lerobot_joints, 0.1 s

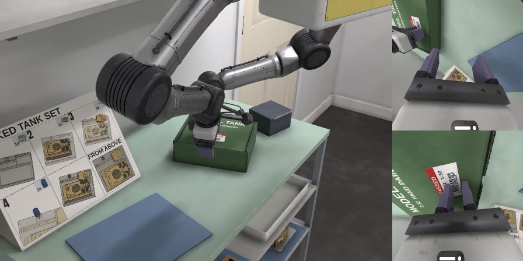R joints 22 0 -72 69 24 -77 -157, 327 80 94, -2 2 -100, -68 74 3, 20. L joints -25 60 -48 131 6 -45 -73, 147 229 210, 26 -32 -91, -56 72 -41, 72. Torso joints 700. Base. Camera -650 903 832, 68 -54 -49, -61 -79 1
{"right_j1.pos": 22.5, "right_j2.pos": -0.2, "right_j3.pos": -72.0, "right_j4.pos": 69.0, "right_j5.pos": 23.7, "right_j6.pos": -76.7, "right_j7.pos": -157.4, "right_grip.pos": 22, "left_j1.pos": -24.7, "left_j2.pos": 60.2, "left_j3.pos": -48.0, "left_j4.pos": 130.9, "left_j5.pos": 5.5, "left_j6.pos": -45.5, "left_j7.pos": -72.5, "left_grip.pos": 76, "t1.pos": 700.0, "forward.pos": 0.0, "left.pos": 0.0, "turn_left.pos": 0.0}

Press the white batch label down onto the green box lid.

{"right_j1.pos": 22.5, "right_j2.pos": -0.7, "right_j3.pos": -72.1, "right_j4.pos": 67.6, "right_j5.pos": 23.7, "right_j6.pos": -75.8, "right_j7.pos": -157.8, "right_grip.pos": 22, "left_j1.pos": -24.7, "left_j2.pos": 60.2, "left_j3.pos": -48.0, "left_j4.pos": 130.9, "left_j5.pos": 5.5, "left_j6.pos": -45.4, "left_j7.pos": -72.5, "left_grip.pos": 76, "t1.pos": 700.1, "forward.pos": 0.0, "left.pos": 0.0, "turn_left.pos": 0.0}
